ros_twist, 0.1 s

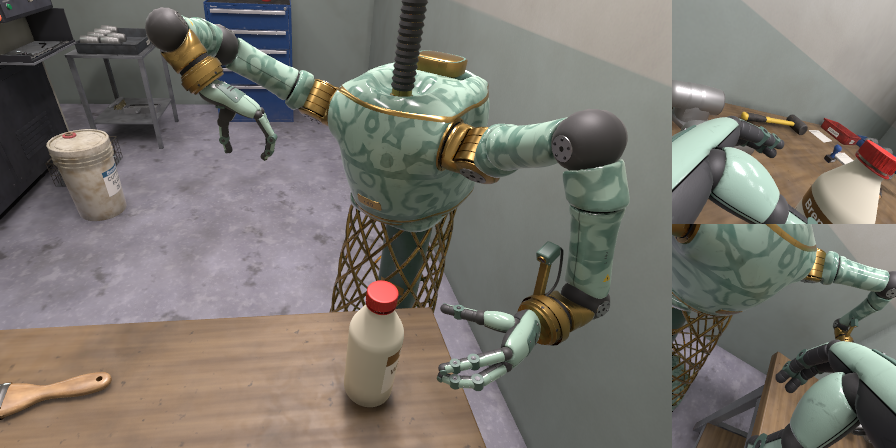R 339 -118 250, 0 0 -100, -47 88 0, 52, tips 13 7 104, 20 72 105, 5 72 105. L 380 292 143, 42 -88 -21, -90 -43 -3, 81, tips 13 11 103, 18 -89 104, 4 -90 105. Camera 721 365 542, -64 -49 -59, -63 78 4

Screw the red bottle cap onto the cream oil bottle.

finished: true
